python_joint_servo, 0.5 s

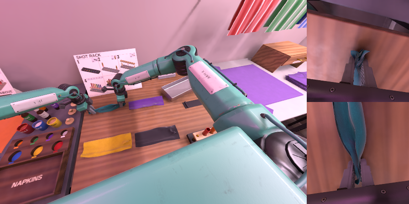R joints 91 10 -115 76 -77 56 -26, 634 35 835, -1 18 -98, 100 -4 -1, 12. L joints 92 39 -115 87 -79 59 -49, 643 220 835, 0 -17 -99, 100 -3 1, 13. Torso joints 632. Base. Camera 128 -25 1417, 60 -22 -77, -35 -94 0
right.servo_j([1.593, 0.173, -2.015, 1.333, -1.340, 0.984, -0.454])
right.gripper.move(0.012)
left.servo_j([1.602, 0.682, -2.013, 1.517, -1.387, 1.024, -0.847])
left.gripper.move(0.013)
torso.move(0.632)
base.move(0.000, 0.000, 0.000)

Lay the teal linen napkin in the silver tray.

right.servo_j([1.653, 0.194, -1.981, 1.372, -1.311, 1.038, -0.442])
right.gripper.move(0.011)
left.servo_j([1.663, 0.705, -1.985, 1.555, -1.363, 1.091, -0.833])
left.gripper.move(0.012)
